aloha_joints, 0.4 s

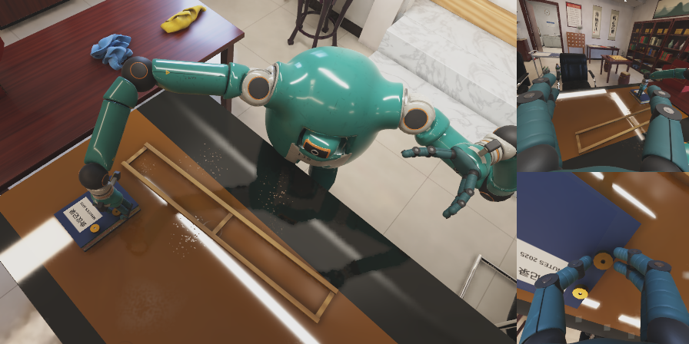R joints 64 102 -74 80 -71 63 84, 400 -616 821, -1 -1 -100, 4 100 -1, 30, tips 0 -24 145, 12 23 146, -12 23 146. L joints 50 66 31 136 -81 62 -70, 390 173 1282, 58 -81 -7, -81 -58 6, 126, tips 0 75 145, 12 -74 147, -12 -74 147. Torso joints 434. Base. Camera 808 -193 1904, -51 1 -86, -14 99 9
[0.873, 1.158, 0.537, 2.374, -1.416, 1.088, -1.220, 1.00, 0.000, 0.075, 0.145, 0.012, -0.074, 0.147, -0.012, -0.074, 0.147, 1.114, 1.777, -1.285, 1.404, -1.244, 1.098, 1.472, 0.24, 0.000, -0.024, 0.145, 0.012, 0.023, 0.146, -0.012, 0.023, 0.146, 0.434, 0.000, 0.000, 0.000]

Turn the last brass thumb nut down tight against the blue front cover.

[0.873, 1.157, 0.537, 2.374, -1.416, 1.087, -1.220, 1.00, 0.000, 0.075, 0.145, 0.012, -0.074, 0.147, -0.012, -0.074, 0.147, 1.066, 1.775, -1.226, 1.410, -1.253, 1.104, 0.587, 0.24, 0.000, -0.025, 0.145, 0.012, 0.023, 0.146, -0.012, 0.023, 0.146, 0.434, 0.000, 0.000, 0.000]
